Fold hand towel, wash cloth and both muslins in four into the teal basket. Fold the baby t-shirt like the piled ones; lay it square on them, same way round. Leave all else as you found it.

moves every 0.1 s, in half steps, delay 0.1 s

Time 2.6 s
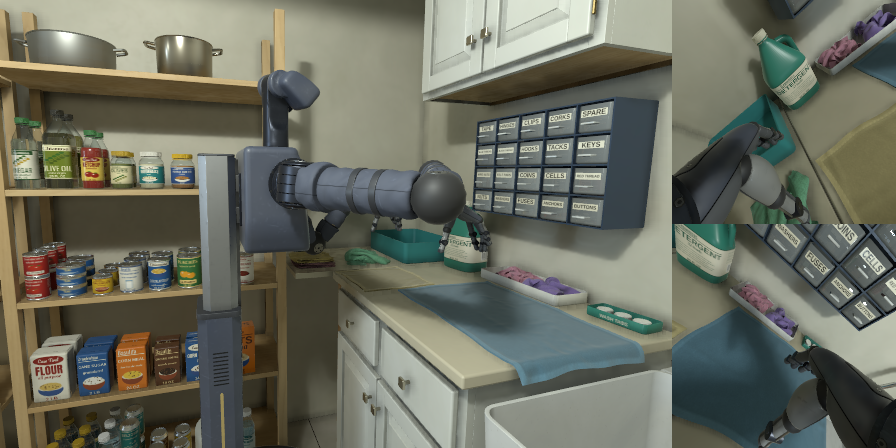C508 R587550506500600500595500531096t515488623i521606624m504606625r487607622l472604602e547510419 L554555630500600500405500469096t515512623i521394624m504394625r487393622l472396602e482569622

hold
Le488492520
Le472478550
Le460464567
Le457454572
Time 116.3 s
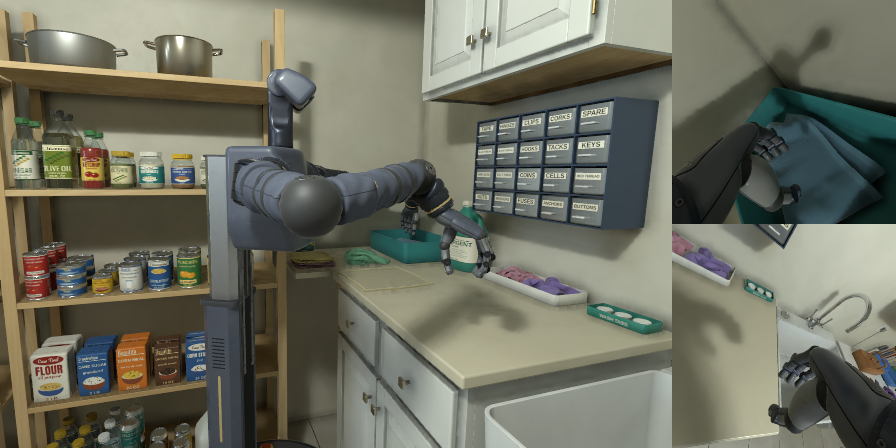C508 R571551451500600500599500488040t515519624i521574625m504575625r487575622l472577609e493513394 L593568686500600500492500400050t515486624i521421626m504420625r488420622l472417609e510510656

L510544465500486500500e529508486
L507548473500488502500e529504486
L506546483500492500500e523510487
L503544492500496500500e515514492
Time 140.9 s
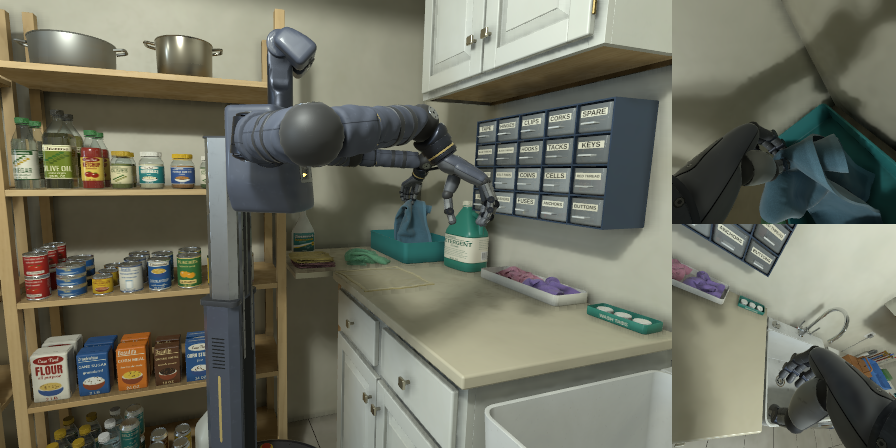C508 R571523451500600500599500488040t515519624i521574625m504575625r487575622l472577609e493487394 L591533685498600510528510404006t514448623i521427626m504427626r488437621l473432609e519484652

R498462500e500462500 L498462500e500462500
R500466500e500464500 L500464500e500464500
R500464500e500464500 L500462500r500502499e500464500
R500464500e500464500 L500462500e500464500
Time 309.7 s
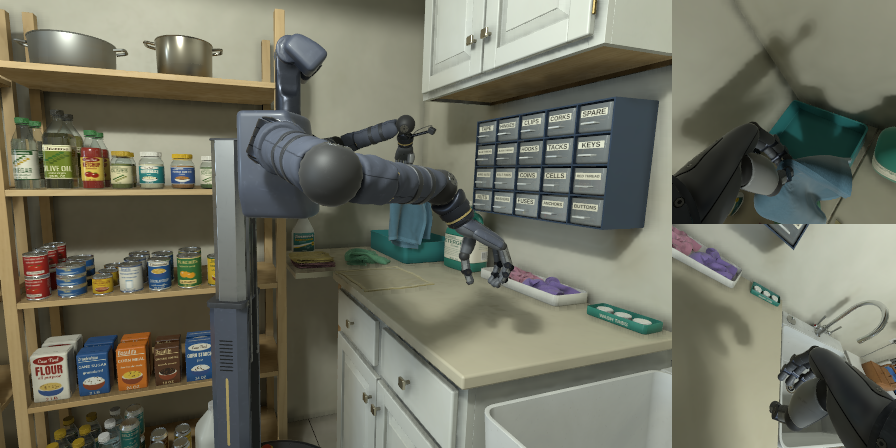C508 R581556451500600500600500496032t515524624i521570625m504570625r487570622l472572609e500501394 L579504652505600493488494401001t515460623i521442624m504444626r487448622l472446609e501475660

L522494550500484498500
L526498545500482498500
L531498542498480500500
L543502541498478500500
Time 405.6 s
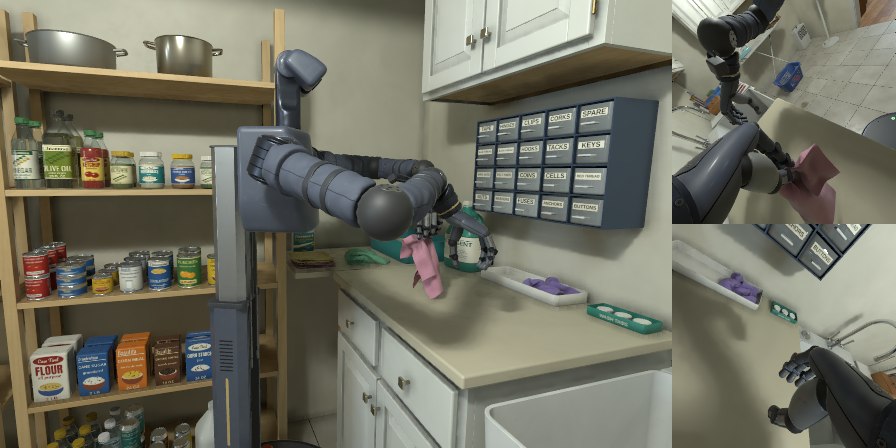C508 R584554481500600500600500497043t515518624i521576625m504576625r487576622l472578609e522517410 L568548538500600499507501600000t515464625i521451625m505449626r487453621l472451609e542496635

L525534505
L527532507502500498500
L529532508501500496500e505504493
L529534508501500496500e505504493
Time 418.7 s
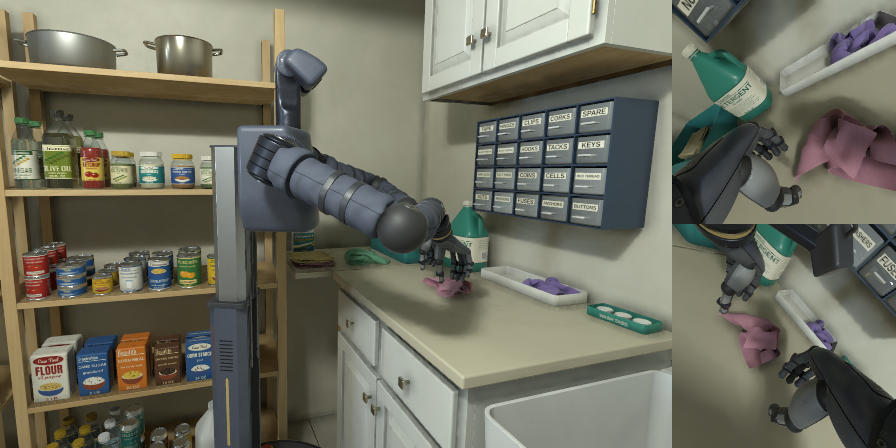C508 R583573517500600500581500558039t515520624i521574625m504574625r487575622l472577609e533526428 L582577567500600500422500437053t515487624i521419625m504419625r487419621l472417609e544515629

L500530500500488500500
L500540500502492500500
L500544500502492500500e502518488
L500542500500492500500e502516488
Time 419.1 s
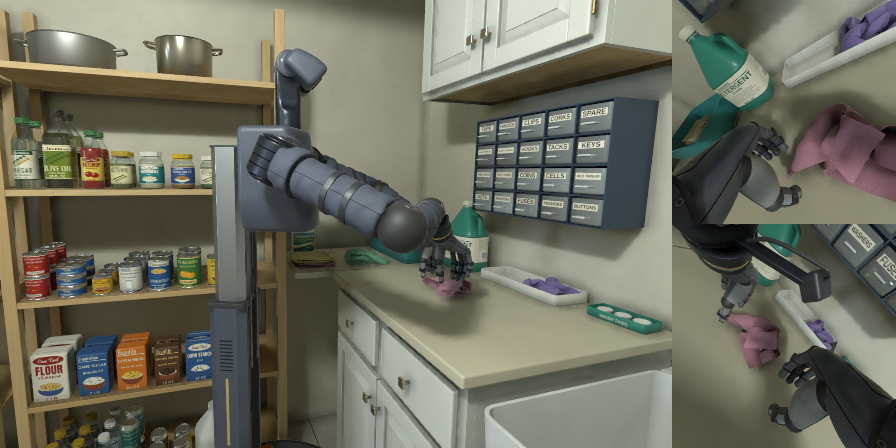C508 R583573517500600500581500558039t515520624i521574625m504574625r487575622l472577609e533526428 L582584567500600500428500430053t515487624i521419625m504419625r487419621l472417609e544519626

L502526500
hold
hold
hold
Lt500495500i500505500m500504500r500505500l500505500
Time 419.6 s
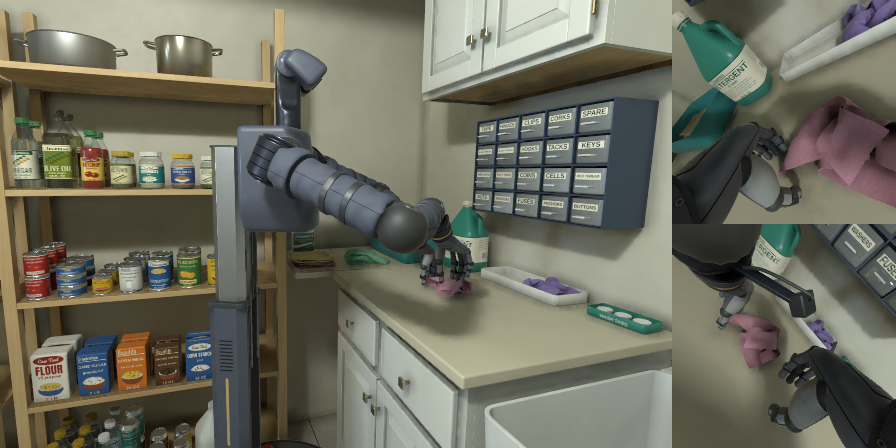C508 R583573517500600500581500558039t515520624i521574625m504574625r487575622l472577609e533526428 L583589567500600500430500428053t515487624i521419625m504419625r487419621l472417609e545521624

hold
Lt500495500i500505500m500505500r500505500l500505500
Lt500496500i500505500m500504500r500505500l500505500
Lt500496500i500505500m500504500r500505500l500505500
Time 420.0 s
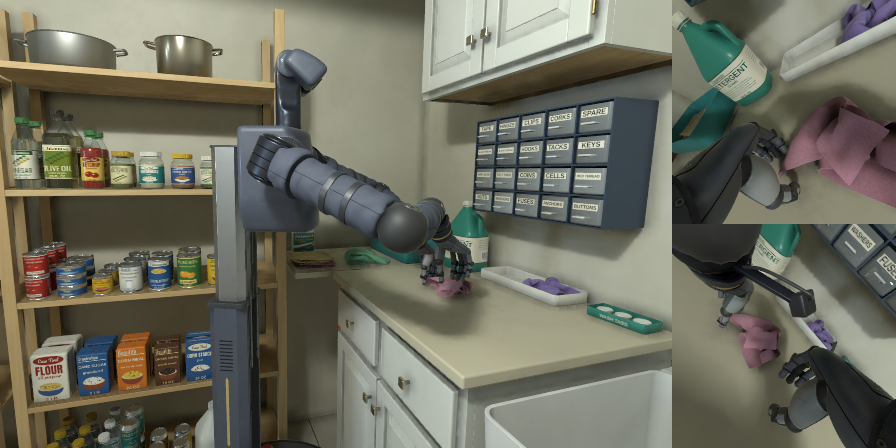C508 R583573517500600500581500558039t515520624i521574625m504574625r487575622l472577609e533526428 L583589567500600500430500428043t515482624i521425625m504424625r487424622l472422609e545521624

Lt500496500i500505500m500504500r500505500l500505500
Lt500496500i500505500m500504500r500505500l500505500
Lt500496500i500505500m500504500r500505500l500505500
Lt500496500i500505500m500504500r500505500l500505500
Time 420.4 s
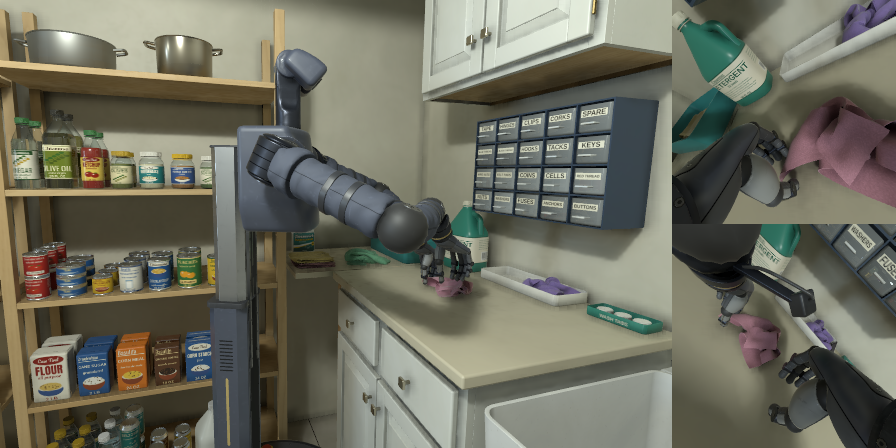C508 R583573517500600500581500558039t515520624i521574625m504574625r487575622l472577609e533526428 L583589567500600500430500428032t515478624i521431625m504429625r488430621l472429609e545521624

Lt500496500i500505500m500504500r500505500l500505500
Lt500496500i500505500m500504500r500505500l500505500
Lt500495500i500505500m500504500r500505500l500505500
Lt500495500i500505500m500504500r500505500l500505500
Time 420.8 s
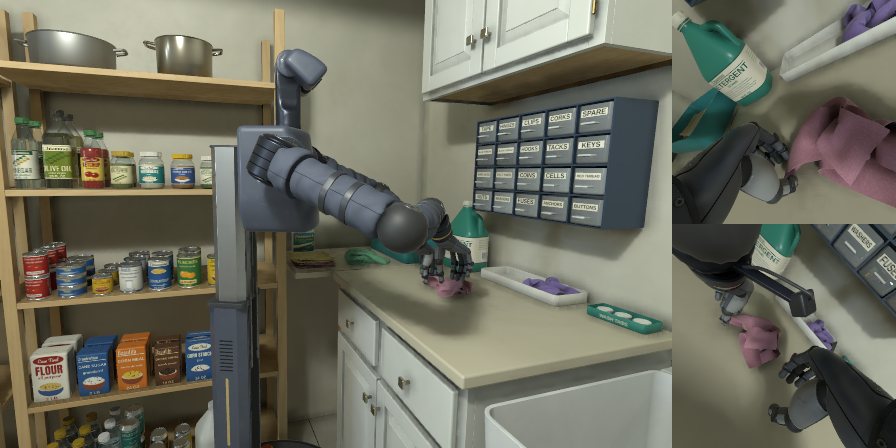C508 R583573517500600500581500558039t515520624i521574625m504574625r487575622l472577609e533526428 L583589567500600500430500428022t515473624i521437625m504434625r488437622l472435609e545521624

Lt500495500i500505500m500504500r500505500l500505500
Lt500495500i500505500m500504500r500505500l500505500
Lt499495500i500505500m500504500r500505500l500505500
Lt499495500i500506500m500504500r500505500l500505500
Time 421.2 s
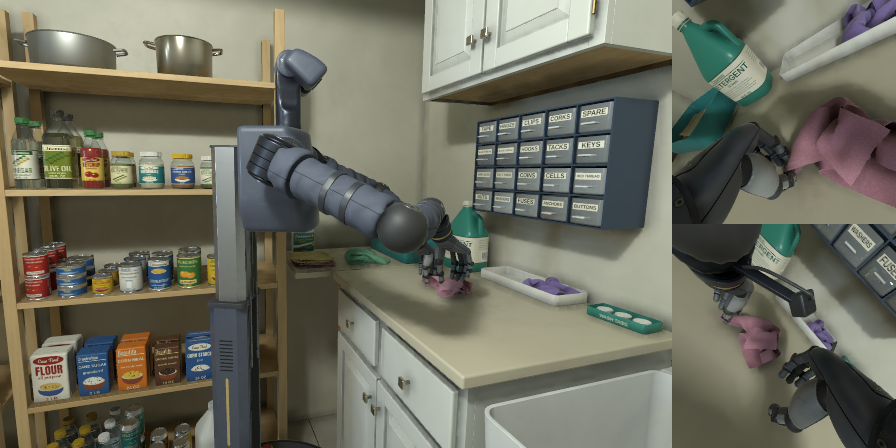C508 R583573517500600500581500558039t515520624i521574625m504574625r487575622l472577609e533526428 L583589567500600500430500428010t516467625i521443626m504439625r487443622l472442609e545521624

Lt500495500i500506500m500504501r500505500l500505500
Lt500495500i500506499m500504500r500505500l500505500
Lt500495500i500506498m500505500r500505500l501505500
Lt500494500m500506500r500505500
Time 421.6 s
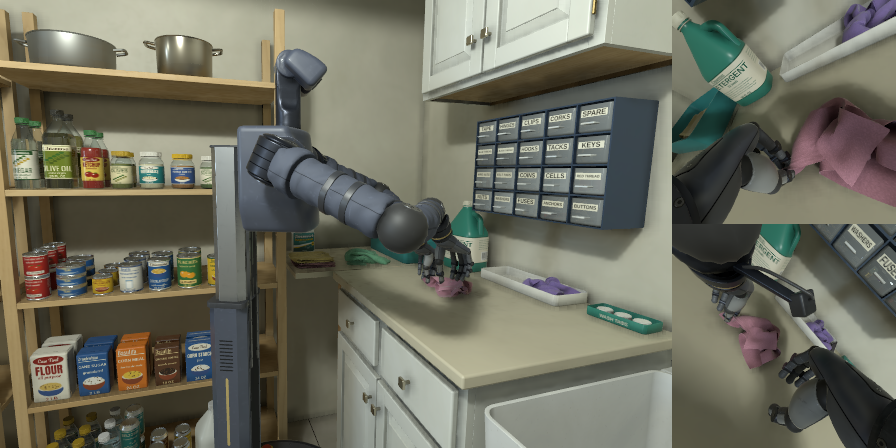C508 R583573517500600500581500558039t515520624i521574625m504574625r487575622l472577609e533526428 L583589567500600500430500428001t515462625i521449626m504444625r487449622l472448609e545521624

Lt500493499m500505500
Lt501492499m500505500l500501500
Lt501496499i499501500
Lt501491497i499505499m500502499
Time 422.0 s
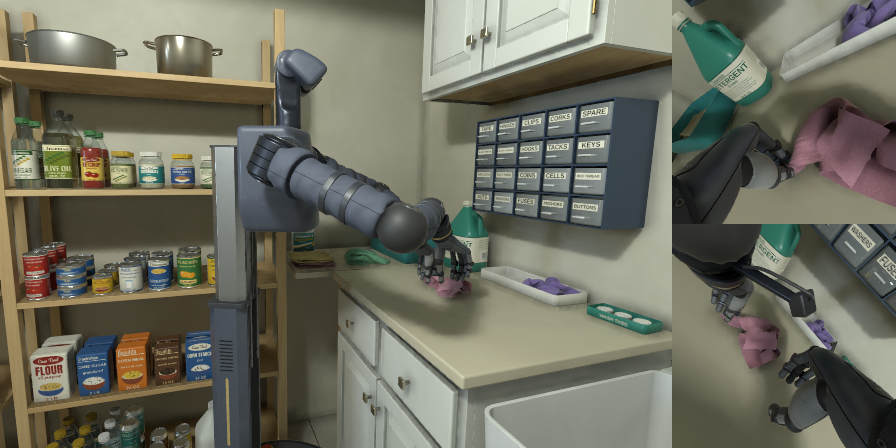C508 R583573517500600500581500558039t515520624i521574625m504574625r487575622l472577609e533526428 L583589567500600500430500428000t515460626i522448626m504449626r487453622l473451609e545521624

Lt502485495i499509497m501503498
Lt502481493i499511496m501504497
hold
Lm500504498
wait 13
L497484504500504500500
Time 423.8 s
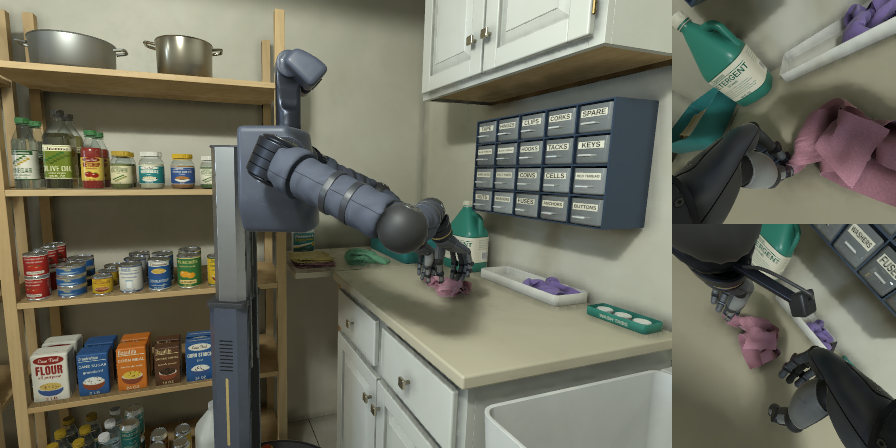C508 R583573517500600500581500558039t515520624i521574625m504574625r487575622l472577609e533526428 L583589567500600500430500428000t514458625i522449626m504450625r487453622l473451609e545521624

L493468509500508500500
L492458513500512500500
L492456515500514500500
L490454517500516500500
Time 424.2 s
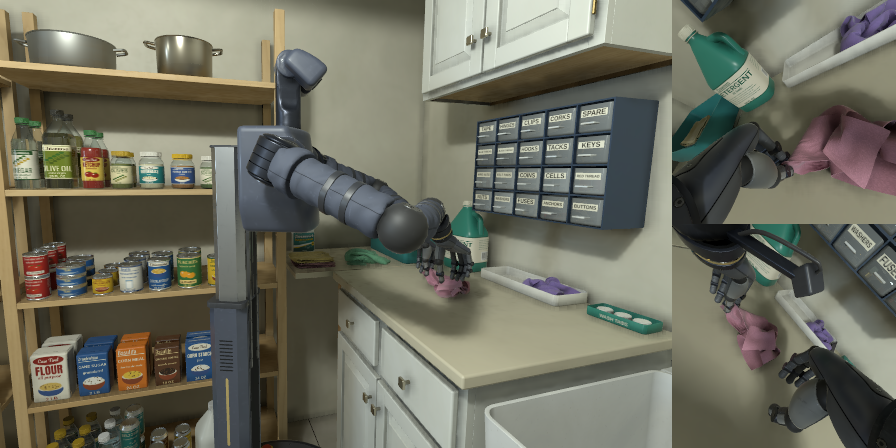C508 R583573517500600500581500558039t515520624i521574625m504574625r487575622l472577609e533526428 L582582569500600500425500433000t514458625i522449626m504450625r487453622l473451609e543518628

L488454520500518500500
L489454524500522500500e475462541
L489456528500524500500
L487458528500522500500
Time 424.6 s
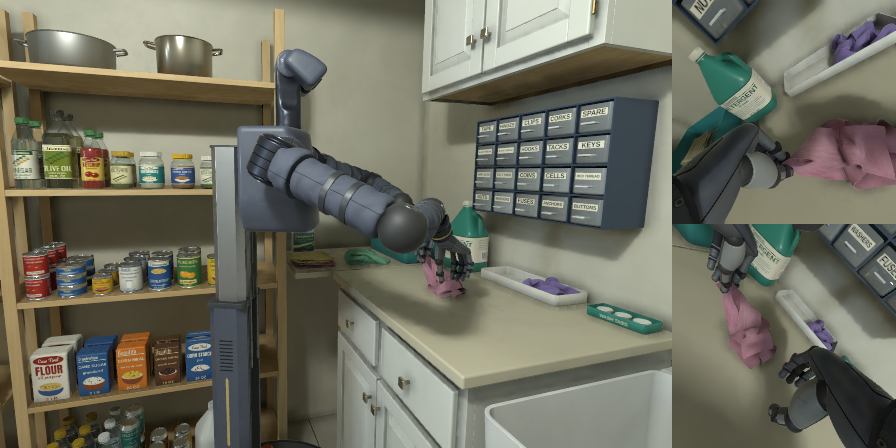C508 R583573517500600500581500558039t515520624i521574625m504574625r487575622l472577609e533526428 L579572574500600500416500445000t514458625i522449626m504450625r487453622l473451609e539511636

L485462528500522500500
L489466528500520500500
L491474523500516500500
L494484513500510500500
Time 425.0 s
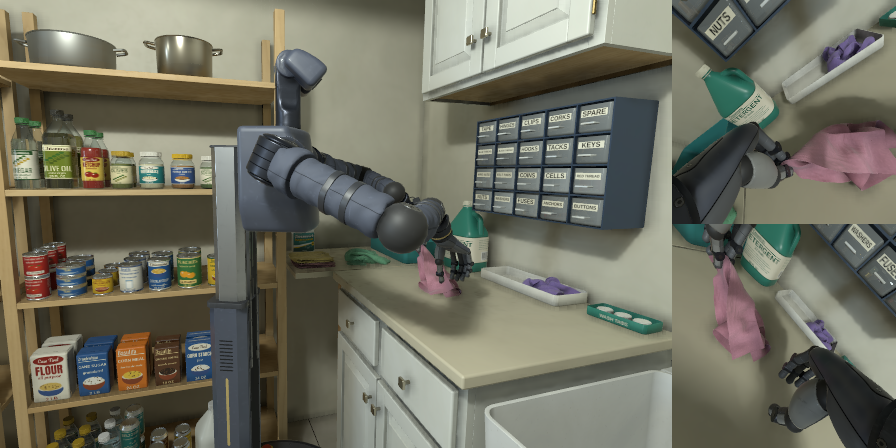C508 R583573517500600500581500558039t515520624i521574625m504574625r487575622l472577609e533526428 L577564580501600500409501459000t514458625i522449626m504450625r487453622l473451609e530505645

hold
R500500500 L500500500
hold
hold
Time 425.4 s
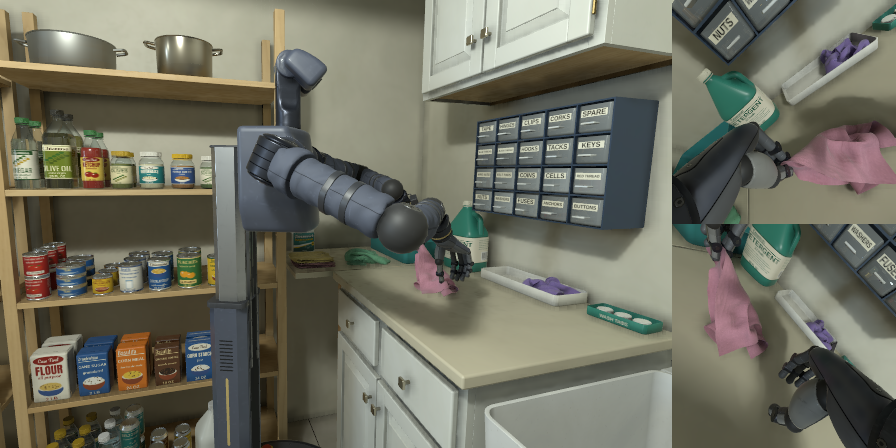C508 R583573517500600500581500558039t515520624i521574625m504574625r487575622l472577609e533526428 L576563581501600500408501462000t514458625i522449626m504450625r487453622l473451609e527504648

hold
hold
L505478495500502498500
L511454493501506496500
L513440488503508492500
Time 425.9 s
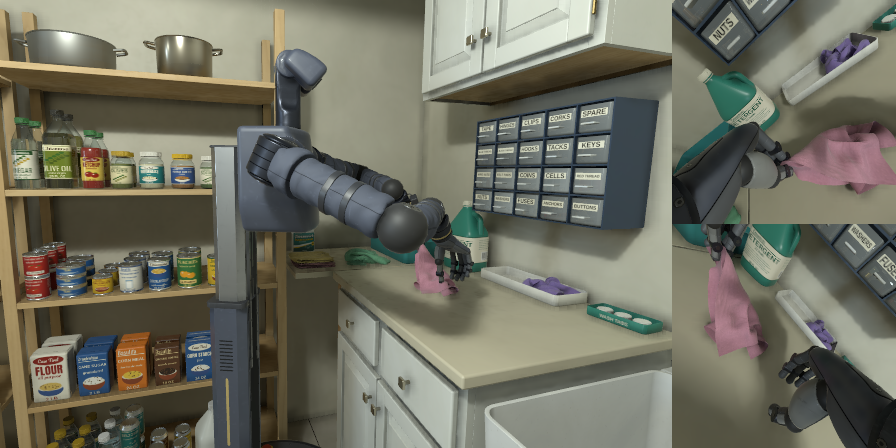C508 R583573518500600500581500558039t515520624i521574625m504574625r487575622l472577609e533526428 L577562581501600500408501462000t514458625i522449626m504450625r487453622l473451609e527503648

L513434488503508490500e507474495
L514428486503508490500e509472495
L516426486503508492500e510472497
L517426488503508492500e509472495
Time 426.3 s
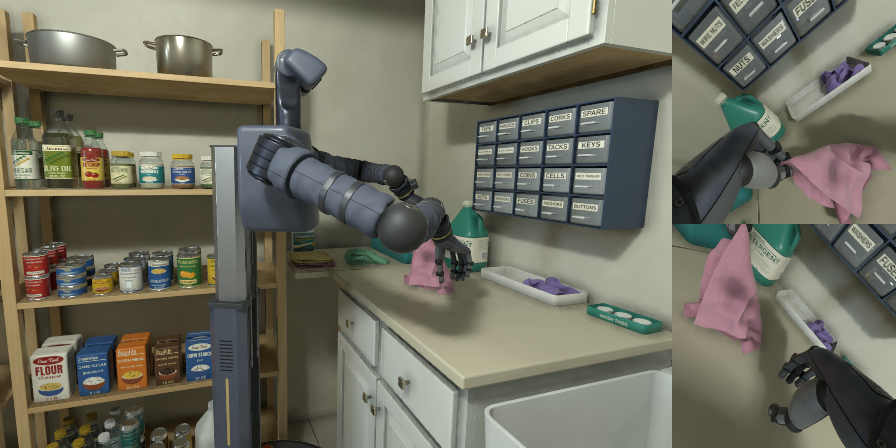C508 R583573518500600500581500558039t515520624i521574625m504574625r487575622l472577609e533525428 L580547578508600502406508468000t514458625i522449626m504450625r487453622l473451609e529498647

L517424488503508490500
L515426488505508489500
L515432488503508490500
L513440488503508492500
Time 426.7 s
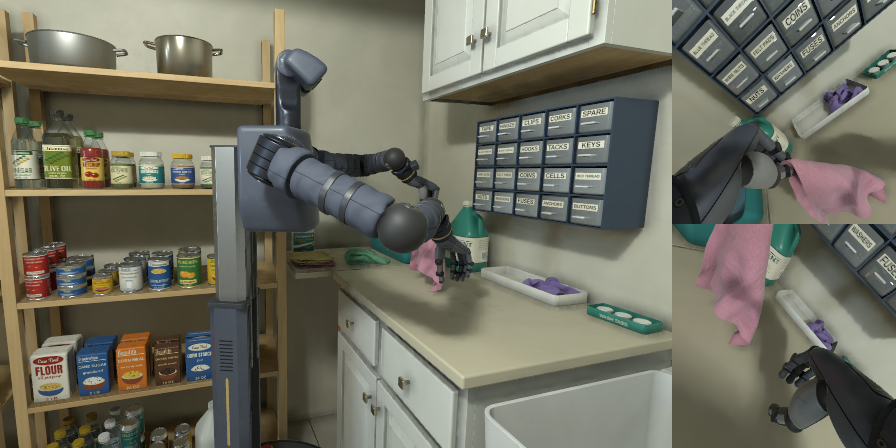C508 R583573518500600500581500558039t515520624i521574625m504574625r487575622l472577609e533526428 L584531576515599504405516474000t514458625i522449626m504450625r487453622l473451609e531493645

L511448491503506494500
L505468493501504496500
L502490498
hold
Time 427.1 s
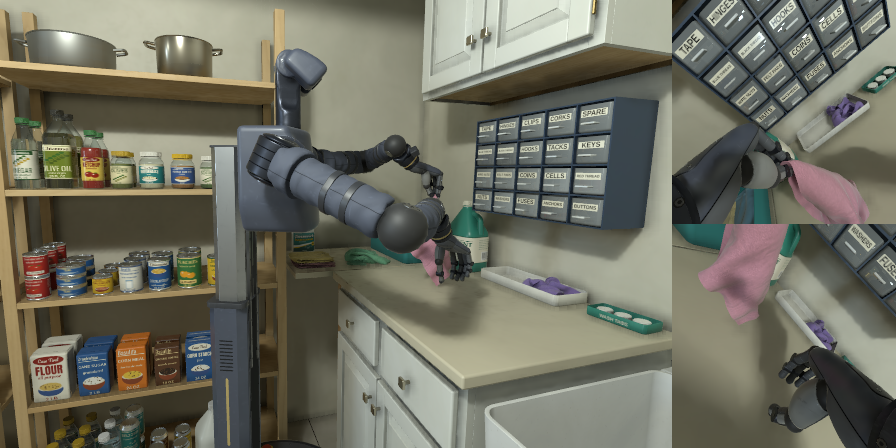C508 R583573517500600500581500558039t515520624i521574625m504574625r487575622l472577609e533525428 L586521574520598505405521478000t514458625i522449626m504450625r487453622l473451609e533489644

hold
hold
hold
hold
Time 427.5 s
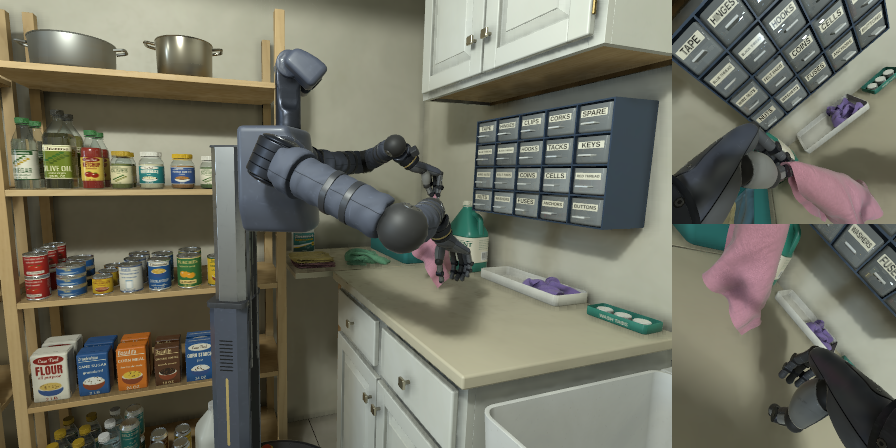C508 R583573518500600500581500558039t515520624i521574625m504574625r487575622l472577609e533526428 L586521574520598505405521479000t514458625i522449626m504450625r487453622l473451609e532489644

hold
hold
hold
hold
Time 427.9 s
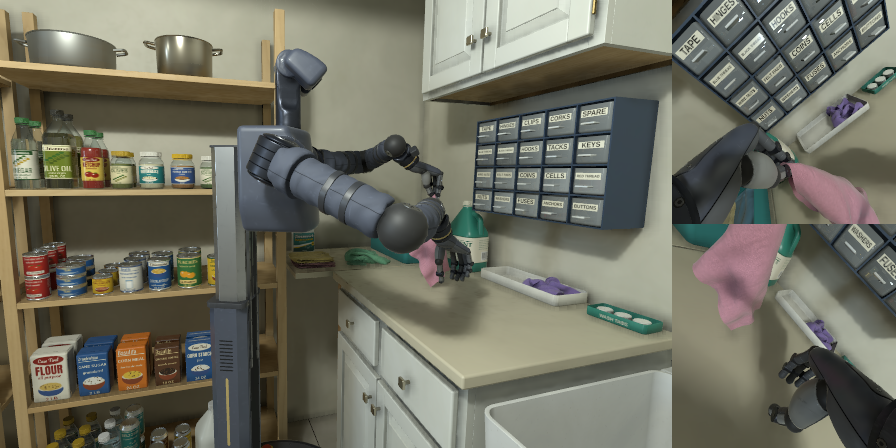C508 R583573517500600500581500558039t515520624i521574625m504574625r487575622l472577609e533526428 L586521574520598505405521479000t514458625i522449626m504450625r487453622l473451609e532489644

hold
hold
hold
hold
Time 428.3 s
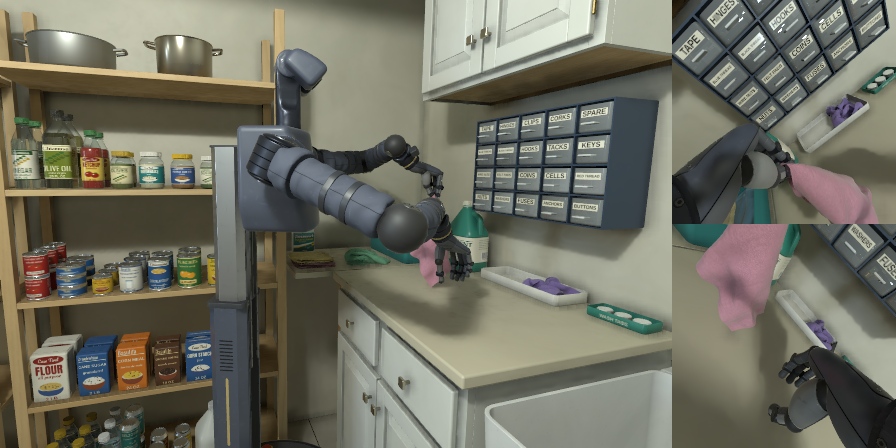C508 R583573517500600500581500558039t515520624i521574625m504574625r487575622l472577609e533526428 L586521574520598505405521479000t514458625i522449626m504450625r487453622l473451609e532489644

hold
hold
hold
hold
